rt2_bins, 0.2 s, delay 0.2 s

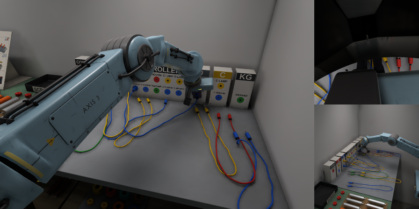R 834 -227 873, 49 -18 -85, 0 -98 21, 11. Base. Camera 38 -249 1238, 86 21 -47, 24 -97 1

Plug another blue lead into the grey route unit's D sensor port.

0 127 128 128 129 130 127 255 128 128 128
